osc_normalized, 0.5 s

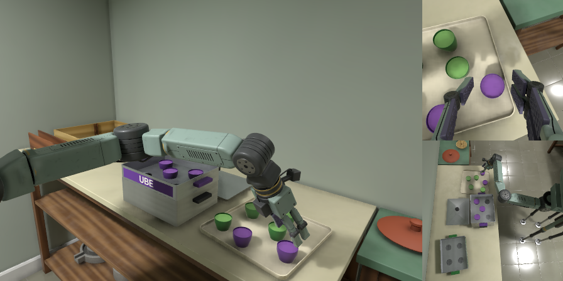R 814 -361 93, 51 -9 -86, -18 -98 0, 64. Base. Camera 265 -701 485, 63 73 -27, 76 -64 2

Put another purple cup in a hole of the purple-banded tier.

[-0.006, 0.000, -0.067, 0.000, 0.000, 0.000, -0.07, 0.000, 0.000, 0.000]
